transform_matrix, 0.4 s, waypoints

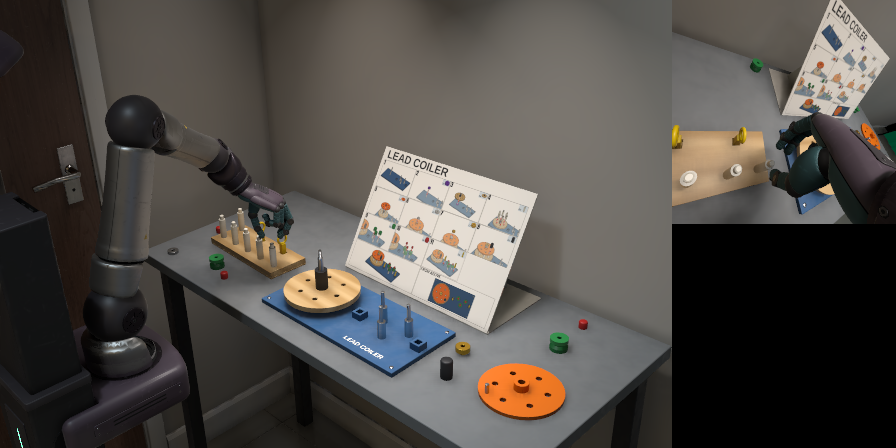R 522 127 907, 0 0 -100, 79 -61 0, 28, tips 15 25 124, 23 68 125, 6 68 125, -10 40 66, -21 39 59. Base. Camera -463 -1225 1733, 59 68 -44, 74 -68 -5
matrix: 0.609 0.793 0.003 0.522 0.793 -0.609 -0.003 0.127 0.000 0.005 -1.000 0.907; gripper: 0.028; thumb: 0.015 0.025 0.124; index: 0.023 0.068 0.125; middle: 0.006 0.068 0.125; ring: -0.010 0.040 0.066; little: -0.021 0.039 0.059
base: 0.000 0.000 0.000

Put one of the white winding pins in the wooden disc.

matrix: 0.643 0.766 0.001 0.522 0.766 -0.643 -0.004 0.128 -0.002 0.004 -1.000 0.895; index: 0.023 0.067 0.125; ring: -0.010 0.041 0.065; little: -0.021 0.039 0.060
